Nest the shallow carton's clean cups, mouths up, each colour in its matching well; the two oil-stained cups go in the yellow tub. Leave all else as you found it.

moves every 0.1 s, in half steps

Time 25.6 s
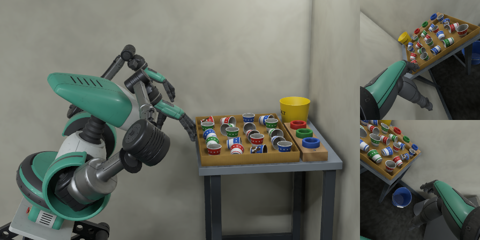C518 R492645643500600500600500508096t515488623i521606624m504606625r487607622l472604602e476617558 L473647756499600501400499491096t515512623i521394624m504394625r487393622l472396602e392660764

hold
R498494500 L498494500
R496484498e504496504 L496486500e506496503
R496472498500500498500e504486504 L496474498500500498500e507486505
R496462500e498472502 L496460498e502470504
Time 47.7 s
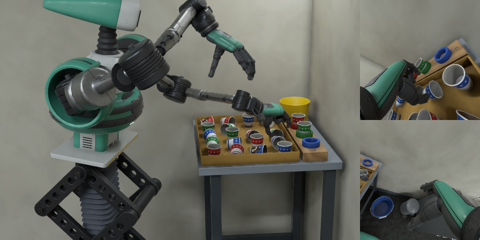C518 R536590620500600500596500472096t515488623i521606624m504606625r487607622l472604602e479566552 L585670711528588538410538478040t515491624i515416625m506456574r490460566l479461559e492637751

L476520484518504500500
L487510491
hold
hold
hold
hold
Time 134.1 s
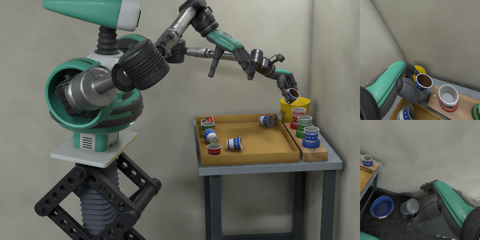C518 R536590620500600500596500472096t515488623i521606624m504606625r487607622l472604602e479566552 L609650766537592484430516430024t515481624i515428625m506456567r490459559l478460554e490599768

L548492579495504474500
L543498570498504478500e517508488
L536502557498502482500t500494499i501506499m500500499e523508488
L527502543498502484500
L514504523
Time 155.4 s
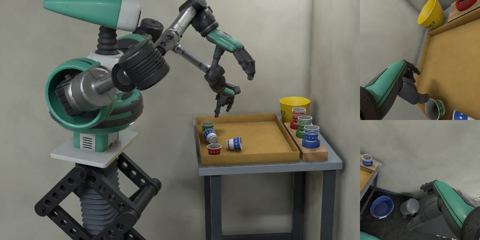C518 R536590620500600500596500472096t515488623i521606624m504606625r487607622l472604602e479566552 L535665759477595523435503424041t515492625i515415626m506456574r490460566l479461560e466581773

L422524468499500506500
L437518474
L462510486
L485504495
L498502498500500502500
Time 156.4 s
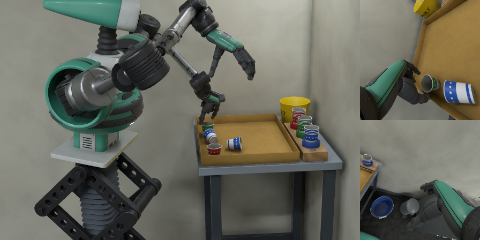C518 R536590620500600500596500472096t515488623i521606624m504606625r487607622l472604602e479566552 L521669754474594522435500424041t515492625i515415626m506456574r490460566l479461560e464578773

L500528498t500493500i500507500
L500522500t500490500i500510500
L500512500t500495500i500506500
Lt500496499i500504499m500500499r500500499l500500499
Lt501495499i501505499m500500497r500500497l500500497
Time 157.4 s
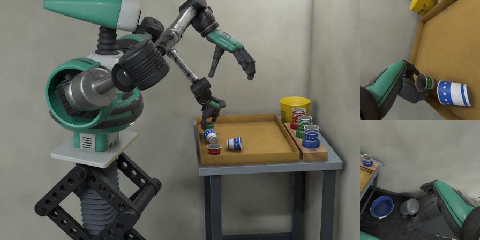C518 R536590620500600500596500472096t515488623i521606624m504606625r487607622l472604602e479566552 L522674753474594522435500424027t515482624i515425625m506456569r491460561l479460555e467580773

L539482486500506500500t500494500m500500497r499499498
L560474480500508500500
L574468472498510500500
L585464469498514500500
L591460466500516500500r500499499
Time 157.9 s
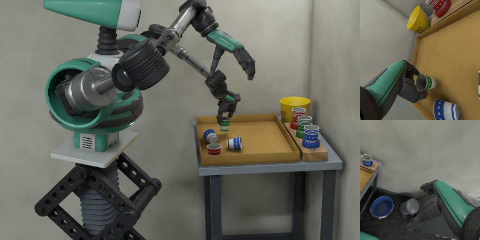C518 R536590620500600500596500472096t515488623i521606624m504606625r487607622l472604602e479566552 L540666747476594524428499430025t515481625i515426626m506456566r490459560l479460554e474588773

L597458464500516500500t500496499i500504499m500500501r500499500
L599458464500518498500t500497499i500503499m500500502l500500501
L599460464500520498500t500498500r500500502
L599460464500520498500t501496500i501504500m500500502l500501502
L601460463500518498500t501495500i501505500m500500501r500500501l501500501e565534465
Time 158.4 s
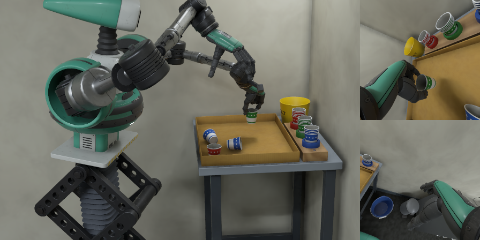C518 R536590620500600500596500472096t515488623i521606624m504606625r487607622l472604602e479566552 L567656737480594527418499443025t515481625i515426625m506456569r490459561l478460555e490601767

L601462463500518498500t501494499i501506499m500500499r500500499l501500499
L601462463500520498500t500494499
L601466463500520498500t500495499i500504499
L601468465500518496500
L599472468500516496500i500504500m500500501l500500501
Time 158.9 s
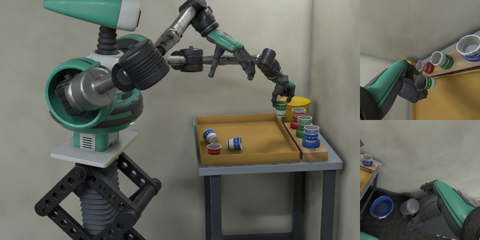C518 R536590620500600500596500472096t515488623i521606624m504606625r487607622l472604602e479566552 L594647727485594530410499457024t515480624i515426625m506456567r490459560l479460554e507607754

L591480470500514498500t500495500i501506500
L584486473500512498500t500495499m500499500l500499500
L570494479500510496500i501505499l500500499
L555500484500508496500t500496499i500503499
L529502493t500497500m500501501r500500501l501501501
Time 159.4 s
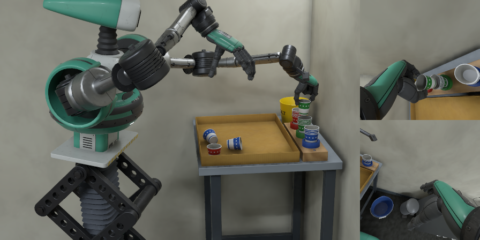C518 R536590620500600500596500472096t515488623i521606624m504606625r487607622l472604602e479566552 L612645721488595530406499465024t515480624i515427625m506456568r490459560l478460554e519608739

L510500499t500498500i500502500m500501502r500500502
Lt500496500i500504500
hold
L500500500
Lt500497500i501503500
Lt500498500i501502500l500500501
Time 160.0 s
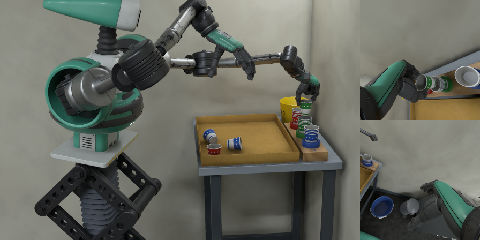C518 R536590620500600500596500472096t515488623i521606624m504606625r487607622l472604602e479566552 L613645721489595530406500466024t515480625i515426626m506457569r490459562l479460555e520608738

Lm500500501r500500501
L498500500t500499499i500502499m500500502l500500502
L498510502r500501502
L500522504i500501500m500500502
L500538504t500496500i500503500e496506502
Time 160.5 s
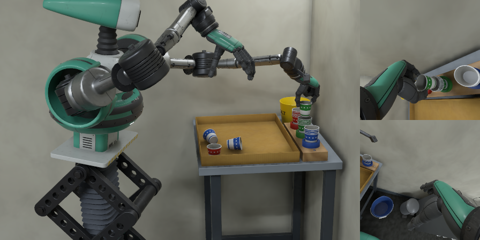C518 R536590620500600500596500472096t515488623i521606624m504606625r487607622l472604602e479565552 L613648722489595530406500466025t515481624i515426625m506457572r490460564l479460558e519609738

L500548502m500499500
L500548502t500499500i500502500m500500499
L500540500t500501500i500500499
L500522500t500502500i500499500
Lt500503500i500498500
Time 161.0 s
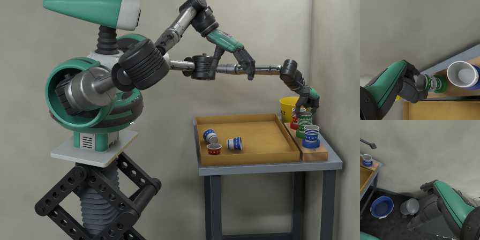C518 R536590620500600500596500472096t515488623i521606624m504606625r487607622l472604602e479565552 L613658722489595530406500466026t515482624i515425625m506457571r490460564l479460558e519612738

Lt500503500i500497500
Lt500506500i500494500m500500501
Lt500507500i500492500m500500502r500500501l500500501
Lm500500502
Li500496500m500500502r500500502
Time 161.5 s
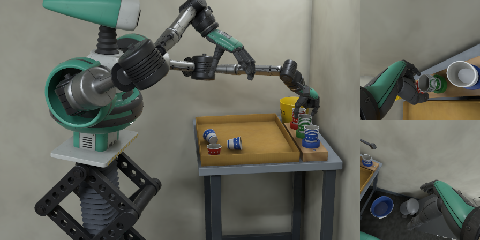C518 R536590620500600500596500472096t515488623i521606624m504606625r487607622l472604602e479565552 L613658722489595530406500466038t515490624i515417625m506457573r490460565l478460558e519612738

Ll500500501
L492494505t500499500i500501500
L481486514496500500500
L464482522492500499500
L446482526488500497500t500499500l501501500
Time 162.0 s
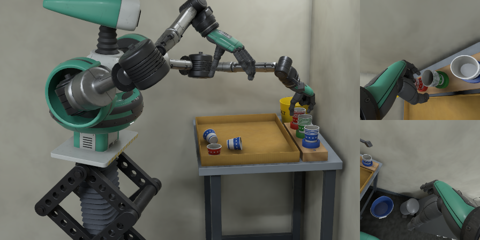C518 R537590620500600500596500472096t515488623i521606624m504606625r487607622l472604602e479565552 L608655725490596527406500466038t515490624i515417625m506457574r490460566l478460559e516611743

L430490527484500498500
L416498527482498498500
L408506526480498498500
L400510524478498496500
L394516525476498496500
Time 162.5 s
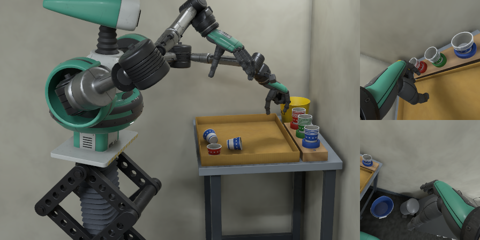C518 R536590620500600500596500472096t515488623i521606624m504606625r487607622l472604602e479565552 L585656731494599510406497465038t515489624i515417625m506457574r490460566l479461559e496604764

L390520523474498497500
L388524522472500497500e388406542
L387528520472498497500e390410525
L387530520472498497500
L389530519472498499500
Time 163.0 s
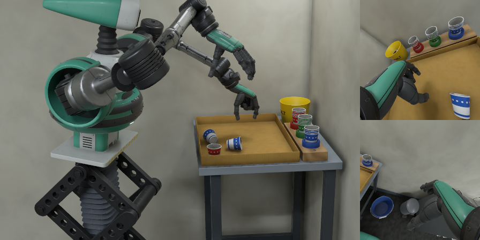C518 R536590620500600500596500472096t515488623i521606624m504606625r487607622l472604602e479565552 L556663736497599486406492466038t515489624i515417625m506457574r490460566l479461559e468581773

L393532517474498499500
L397530517476498496500
L405528514478500496500
L415526511480500498500
L429524509484500498500
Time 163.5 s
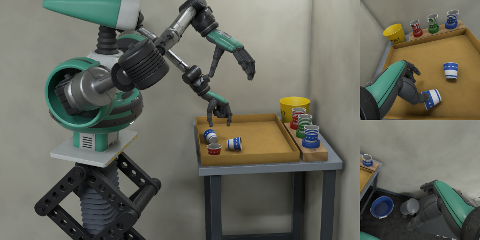C518 R536590620500600500596500472096t515488623i521606624m504606625r487607622l472604602e479565552 L531670739500594466407488467038t515489624i515417625m506457574r490460566l479461559e447568770

L443518508488498499500
L462512504492500499500
L482506502496500500500
L496502500
hold
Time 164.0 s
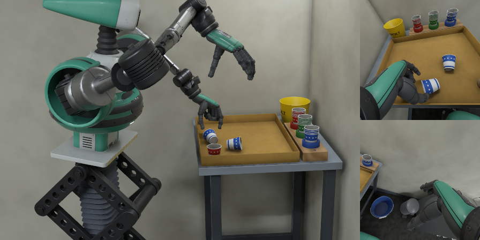C518 R536590620500600500596500472096t515488623i521606624m504606625r487607622l472604602e479565552 L524672740500592461407486467038t515489624i515417625m506457574r490460566l479461559e442566768

hold
hold
L498512498
L498524496
L495532494
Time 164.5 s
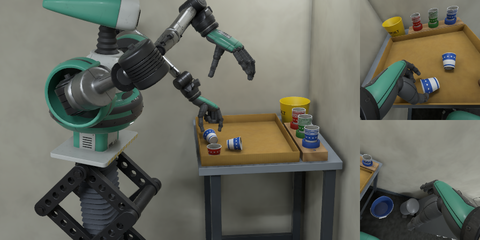C518 R536590620500600500596500472096t515488623i521606624m504606625r487607622l472604602e479565552 L524675739500592461407486467038t515489624i515417625m506457574r490460566l479461559e442569769

L496534496t500498500i500503500
L496528498t500496500i500505500
L498518498t500496500i500505500
L498510498t500496500i500505500
Lt500496500i500505500
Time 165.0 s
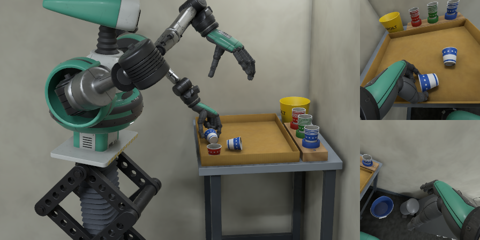C518 R536590620500600500596500472096t515488623i521606624m504606625r487607622l472604602e479565552 L523681738500592461407486467030t515485624i515423625m506457574r490460566l479461559e441576771

Lt500496500
L500498500t501500500i500501500
Lt501496499i501505499m500500499r500500499l500500499
Lt500495499i500506499m500500497r500500497l500500498
L502498500502500500500t500494499i501506499l500500497
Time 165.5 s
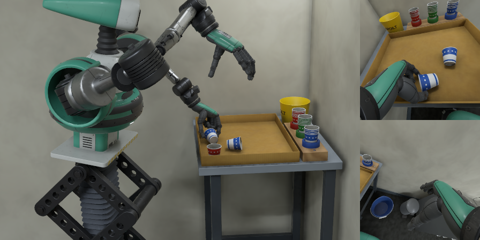C518 R536590620500600500596500472096t515488623i521606624m504606625r487607622l472604602e479565552 L523680739500592461407486467027t515484624i515426625m506457572r490460564l479461558e441576771

L515490492510504501500m500500497r500500497
L531480485520508500500t500494500m500500497r500500497l501499498e513518505
L548472477530512501500m500500497r500500497l500499498
L560464474536512500500i500505500m500500497r500499498
L571458467538512500500
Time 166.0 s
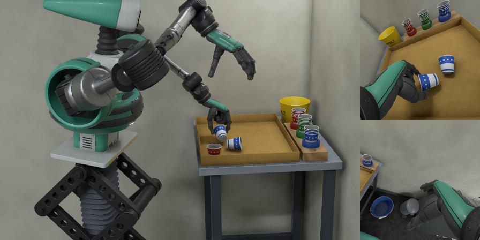C518 R536590620500600500596500472096t515488623i521606624m504606625r487607622l472604602e479566552 L534674734498599484404493473026t515482624i516426625m506457567r490460560l479460555e447580773

L579456464538514500500i500506499m500499498r499499499l500499499
L586454459538514500500
L590454457538514500500t500494499i500507499r500499499
L594454452538514500500
L593456450538512500500
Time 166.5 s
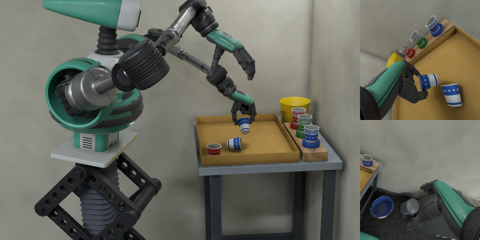C518 R536590620500600500596500472096t515488623i521606624m504606625r487607622l472604602e479566552 L558662724498598519401501485025t515482624i515428625m506456566r490458559l478459554e474591773

L595460450538512500500
L595462448538514500500t500496500i501504500m500500501
L595464446538514500500t500497500i501503500e614536432
L595466444538514498500t500498500i501502500m500501502r500500501l500501501
L595468446538514498500m500501503r500501502l501501502
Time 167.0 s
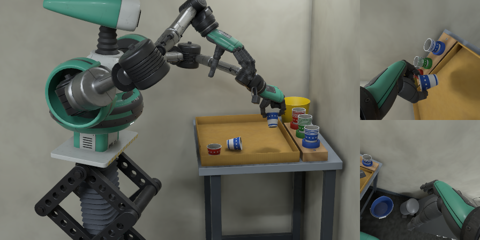C518 R536590620500600500596500472096t515488623i521606624m504606625r487607622l472604602e479565552 L583653711502586551400504498025t515482624i515428626m506456568r490458560l478460554e505603758

L591474446538514500500t500499500i500501500r500501503
L589476449538514498500m500500503l500500502
L585482451538514498500r500500502l500500502
L578486456538514498500m500500502
L570492461538514498500t500499500r500500502e540496419
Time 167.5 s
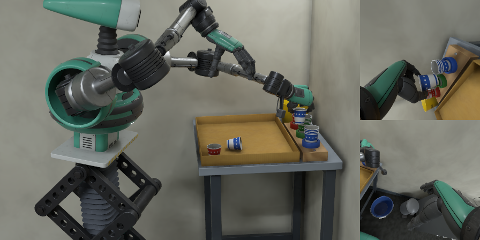C518 R536590620500600500596500472096t515488623i521606624m504606625r487607622l472604602e479565552 L606647699510564576401502511026t515482625i515427626m506457571r490459563l479460557e523606733

L559498468534514498500m500500501l500500501e529494433
L546502477528512499500i500501500m500500501
L525504489516508498500
L508502499m500500501
hold
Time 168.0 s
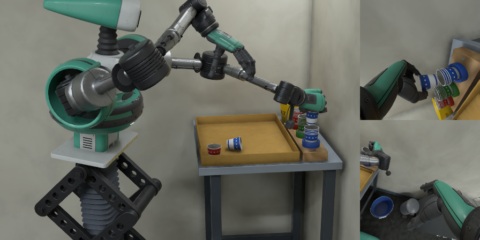C518 R536590620500600500596500472096t515488623i521606624m504606625r487607622l472604602e479566552 L614646695515551585402501517026t515483625i515427626m506457573r490459564l478460558e528606722

hold
hold
hold
L498510502498500496500
L498522504493500493500
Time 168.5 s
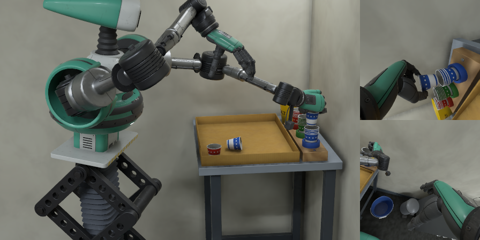C518 R536590620500600500596500472096t515488623i521606624m504606625r487607622l472604602e479566552 L613648695517552584402503518026t515483625i515426626m506457573r490459564l478460558e527606722

L498538504
L500546500
L500548498t500499500i500501500
L500538498t500501500i500499500
L498522500t500502500i500498500
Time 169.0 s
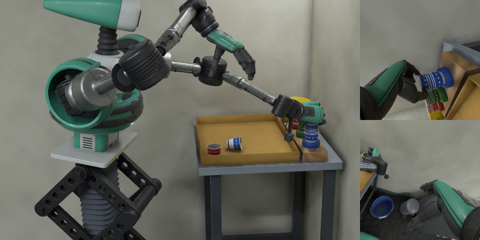C518 R536590620500600500596500472096t515488623i521606624m504606625r487607622l472604602e479566552 L613659695517553583402504518027t515484625i515426626m506457573r490459564l478460558e527611722

Lt500502500i500498500
Lt500503500i500497500
L500500500t500505500i500493500
Lt500508500i500491500m500500501r500500501l500500501
Lt500505500
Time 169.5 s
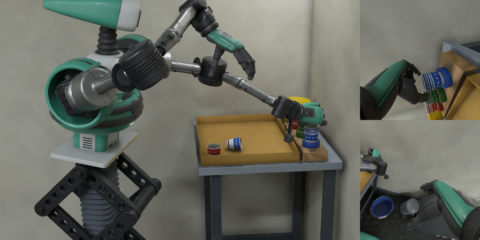C518 R536590620500600500596500472096t515488623i521606624m504606625r487607622l472604602e479566552 L613659695517553583402504518039t515491625i515417626m506457573r490459565l478460559e526611721

hold
L498496500l501501501
L490486499496506504500
L482478498491512509500
L466474498485516512500r500500501
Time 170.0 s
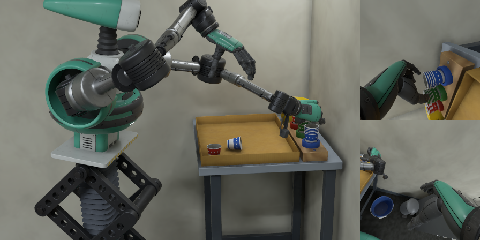C518 R536590620500600500596500472096t515488623i521606624m504606625r487607622l472604602e479566552 L611656695520557580403501523041t515492625i515415626m506457574r490459566l479461560e526610725

L451476497483520514500
L438482498480524518500e467478574
L427488497478526520500e460478577
L415494497478528520500e452480577
L407502498478528520500e446484576
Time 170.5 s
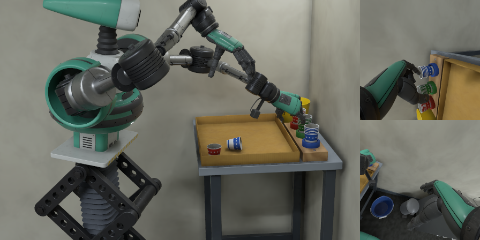C518 R536590620500600500596500472096t515488623i521606624m504606625r487607622l472604602e479565552 L592653693526574562411492546041t515492625i515415626m506457574r491459566l479461560e516605745

L403506498478526520500
L399512496478526522500
L395516497478528522500
L393520499478528520500
L395522499476526521500
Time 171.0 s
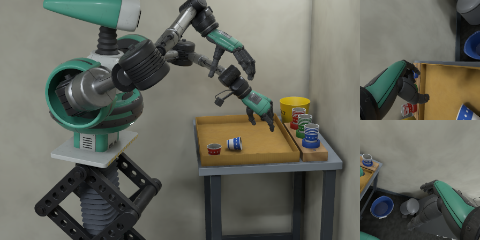C518 R536590620500600500596500472096t515488623i521606624m504606625r487607622l472604602e479566552 L566658692524588540427489568041t515492625i515415626m506457574r491459566l479461560e499601762

L395524497476526523500
L399524496478526522500
L401526498478528522500
L407526499478528522500
L415524499476528523500
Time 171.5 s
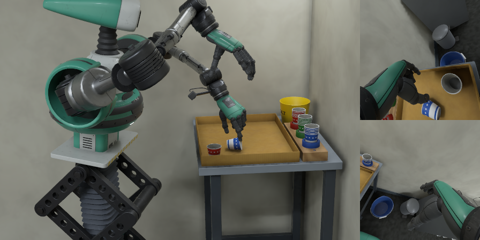C518 R536590620500600500596500472096t515488623i521606624m504606625r487607622l472604602e479566552 L540664691513598517448492585041t515492625i515415626m506457574r491459566l479461560e479594772

L425524498478526520500
L436522499480524518500
L450518499482520516500
L464514500485516514500
L480508500491510509500
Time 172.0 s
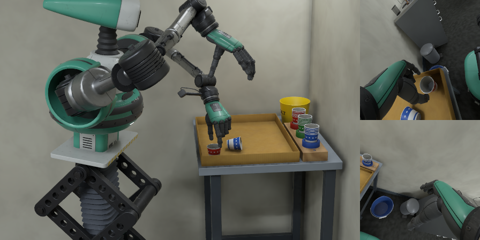C518 R536590620500600500596500472096t515488623i521606624m504606625r487607622l472604602e479566552 L525669690501600500466500594041t515492625i515415626m506457574r491459566l479461560e470590774

hold
hold
hold
hold
L500512502
L500522502t501499500
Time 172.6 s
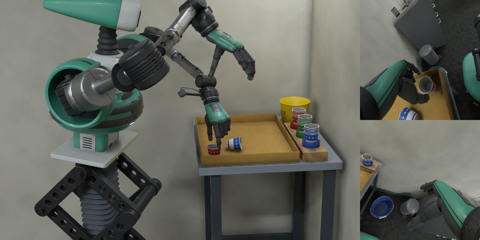C518 R536590620500600500596500472096t515488623i521606624m504606625r487607622l472604602e479566552 L525670690500600500466500594041t515492625i515415626m506457574r491459566l479461560e470590774

L500526500t501493500i500506500
L502520500t500490500i500509500
L500512500t500490500i500509500
Lt500497499i500502499r500500499
Lt500495499i500505499m500500498r500500497l500500498
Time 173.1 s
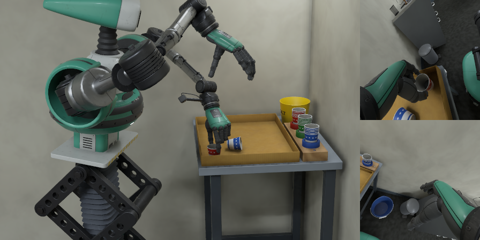C518 R536590620500600500596500472096t515488623i521606624m504606625r487607622l472604602e479566552 L525674690500600500466500594029t515483625i515422626m506457574r491459566l479461560e472591774

Lm500500497l500500497
Lt500495500i500506500m500500497r499500497
Lt501494500m500500497r499500497l501500497
L504498502i501506499m500500497r500500497
L517488508500498500500t500493499i501507499m500500497l500499498
